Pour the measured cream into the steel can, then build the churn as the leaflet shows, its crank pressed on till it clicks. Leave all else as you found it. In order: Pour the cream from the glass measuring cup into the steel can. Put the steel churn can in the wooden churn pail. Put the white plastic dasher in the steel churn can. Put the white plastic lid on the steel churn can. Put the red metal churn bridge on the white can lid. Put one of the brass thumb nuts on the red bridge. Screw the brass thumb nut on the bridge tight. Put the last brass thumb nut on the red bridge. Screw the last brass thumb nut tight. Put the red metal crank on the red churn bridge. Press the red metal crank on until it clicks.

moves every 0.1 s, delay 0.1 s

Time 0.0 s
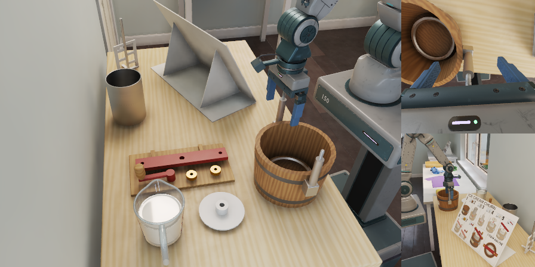C541 R553640431500600500464500593110e605514455

hold
R500497500
R500490500e501491500
R500482500e500482500
R500477500e500477500
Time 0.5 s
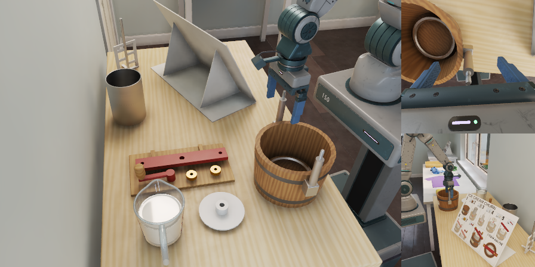C541 R553636431500600500464500593110e606513455

R500476500e501478501
R500478500e500479500
R500485500e496482498
hold
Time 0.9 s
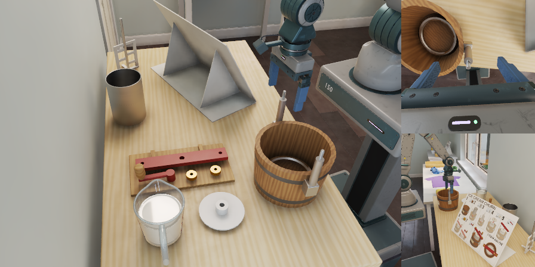C541 R553627431500600500464500593110e606503456

hold
hold
hold
hold
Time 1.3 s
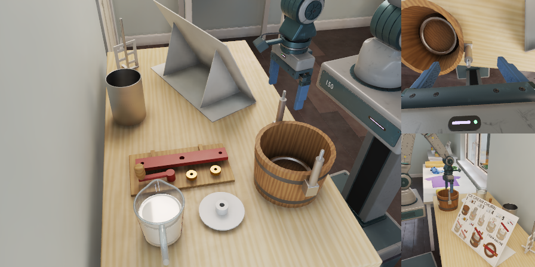C541 R553626431500600500464500593110e605501455

R500491500500496500500
R500481501500491500500
R500471501500486500500
R500464500500483500500
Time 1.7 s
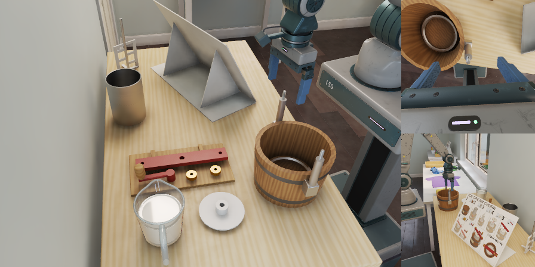C541 R552619431500600500453500588110e610500458

R500461500500482500500
R500463501501483500500
R500472501501487500500
R500481500500491500500
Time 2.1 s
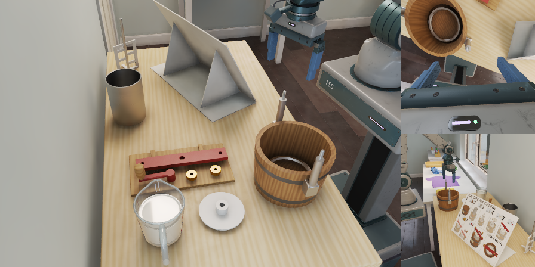C541 R553604431500600500433500575110e620498462

R500490499
R500497500500499500500
hold
hold
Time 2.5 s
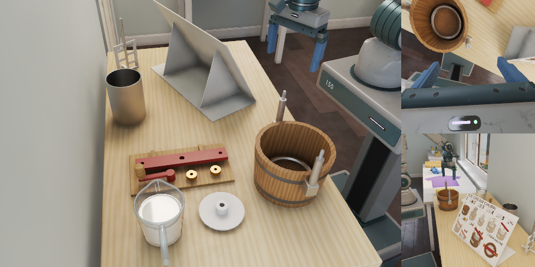C541 R552602431500600500430500572110e622498462

B499500500
B491500500
B478500500
B462500500
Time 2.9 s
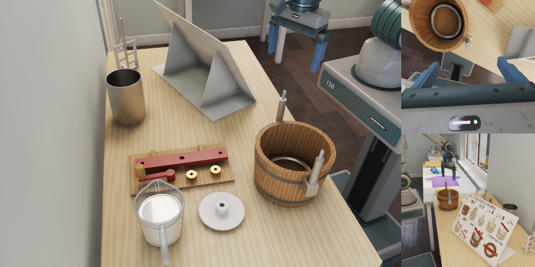C541 R556602432500600500430500572110e625498464

B450500500
B444500500
B444500500
B449500500
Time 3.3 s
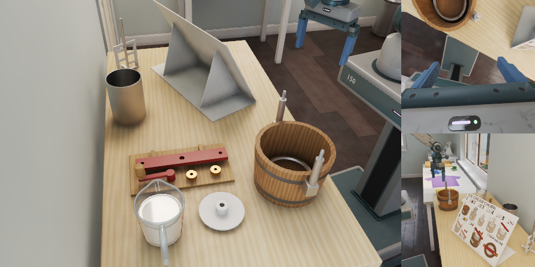C541 R577602441500600500431500572110e646498472

B459500500
B474500500
B490500499
B499500494
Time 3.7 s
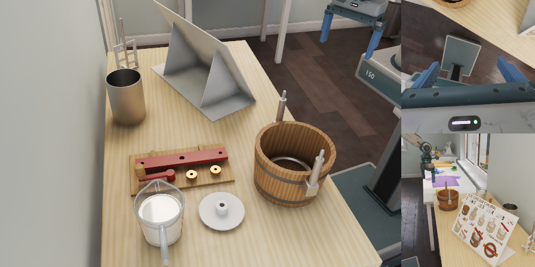C541 R589602445499600500431500572110e658498476

B501500486
B501500475
B500500464
R499500501 B500500455
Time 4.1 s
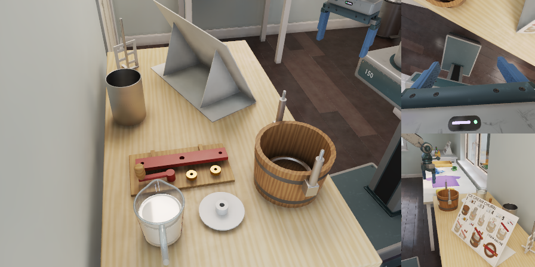C541 R586602451500600500435500576110e657498477

B500500447
B500500440
B500500434
B500500428
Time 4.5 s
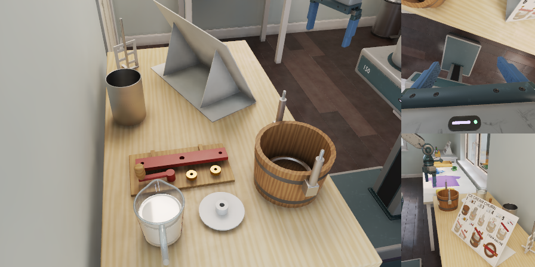C541 R582602467500600500449500586110e656498481

B500500423
R500500501 B500500419
B500500418
B500500417
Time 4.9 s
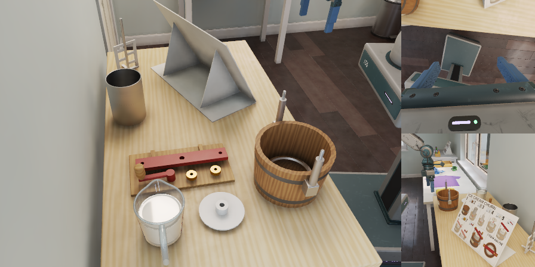C541 R580602491500600500470500596110e656498486

B500500416
B500500417
B500500420
B500500425
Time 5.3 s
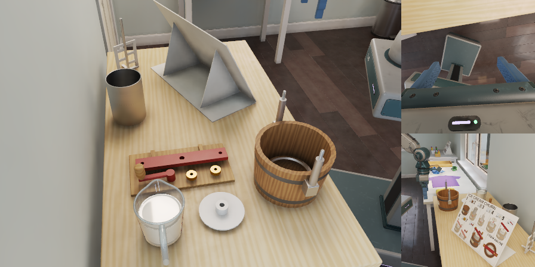C541 R584602511500600500491500600110e657498491

B500500430
B500500436
B500500443
B500500451
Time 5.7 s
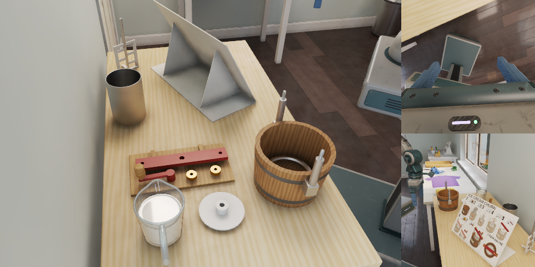C541 R592602532500600500514500599110e659498496

R499500499 B500500460
B500500469
B500500479
B500500489
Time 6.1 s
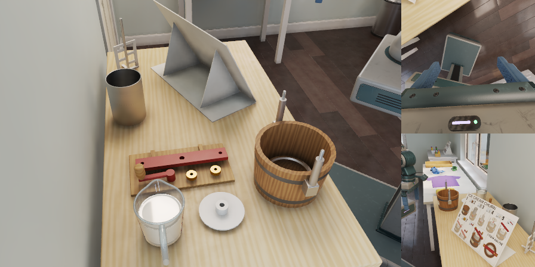C541 R597602540500600500523500597110e660498498

B501500499
R500500499 B504500508
B508500518
B512500528
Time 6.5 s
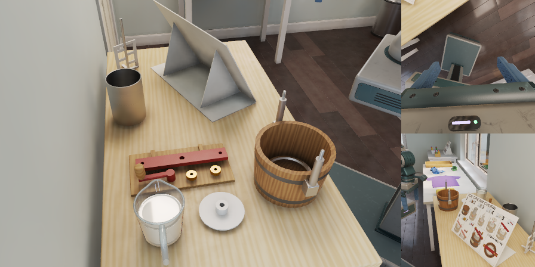C541 R595602539500600500522500598110e659498499

R499500500 B517500537
B521501545
B525501552
B528501559
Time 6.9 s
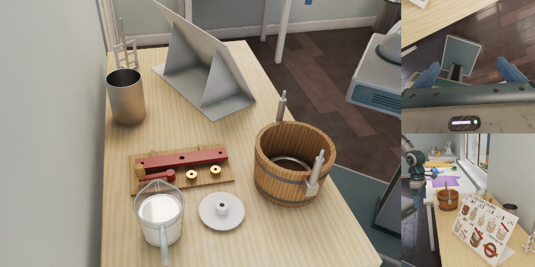C541 R581602533500600500509500600110e650498501

B531502564
B533502571
R500500499 B535502575
R500500499500499500500 B537503579
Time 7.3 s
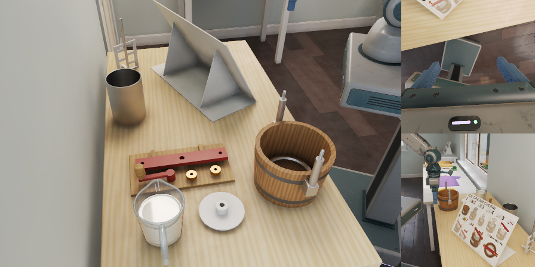C541 R562602520500600500489500599110e635498502

B539503583
B540503584
B541503584
B541503585
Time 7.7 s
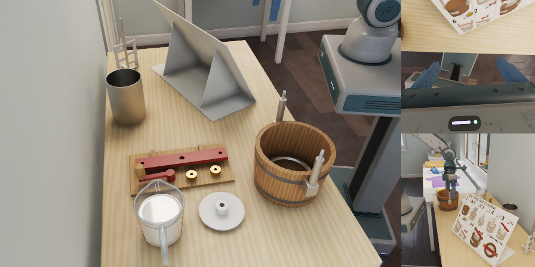C541 R542602498500600500464500593110e618498499

B540503583
B538503581
B537503578
B535503573
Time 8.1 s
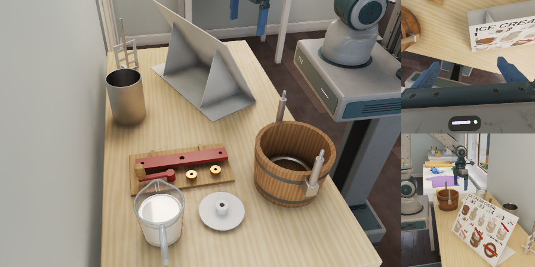C541 R529602473500600500443500582110e602498492

B533503567
B530503561
B527502554
B523502546
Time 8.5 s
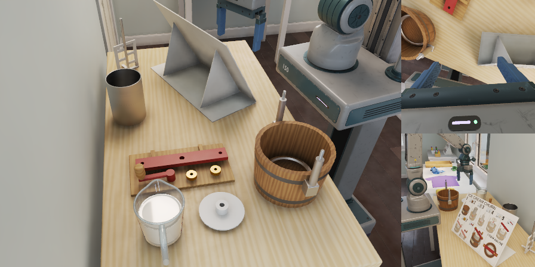C541 R522602452500600500428500570110e591498484

B520502539
B516501532
R500500501 B511501523
R500500501500501500500 B507501514
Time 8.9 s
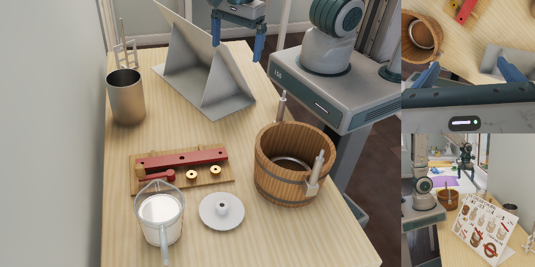C541 R520602441500600500422500563110e586498480

R500499502 B503501508
hold
hold
R500500500
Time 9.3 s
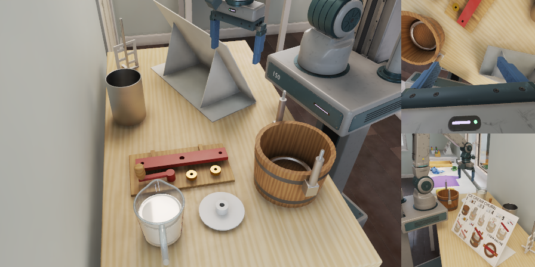C541 R520602439500600500422500562110e585498479

hold
hold
hold
R496504492500498500497 B500500500
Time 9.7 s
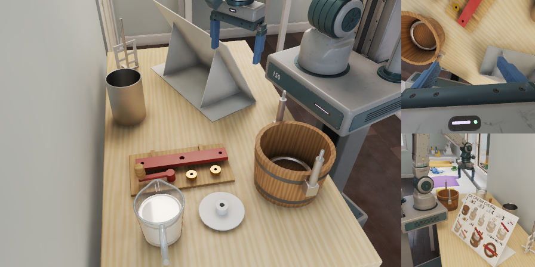C541 R520602439500600500422500562110e585498479

R492509482500495500492
R486514470501492499500
R483517463501490499485
R481520458501489499500
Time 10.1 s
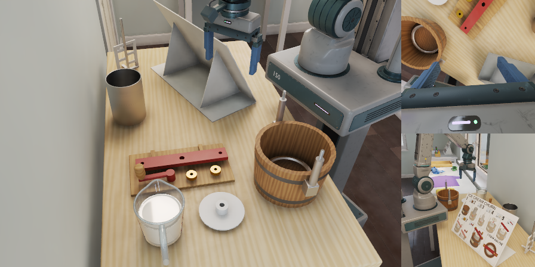C541 R515607428501600501416500554110e573500471

R481521457501489500479
R480521456501489500500
R480521456501488500494
R480521456501488500500
